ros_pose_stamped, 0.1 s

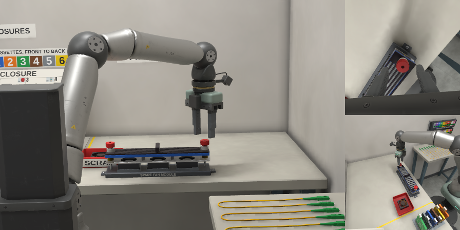R 463 -359 119, 0 0 -100, -78 -63 0, 50. Camera -1164 -250 501, 98 -1 -20, -2 -100 -2
pose: {position: {x: 0.4632, y: -0.3592, z: 0.1195}, orientation: {x: -0.903, y: 0.431, z: 0.001, w: 0.001}}
gripper: {position: 0.0503}

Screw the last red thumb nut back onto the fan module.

pose: {position: {x: 0.4584, y: -0.3480, z: 0.1612}, orientation: {x: -0.903, y: 0.431, z: 0.001, w: 0.001}}
gripper: {position: 0.0703}
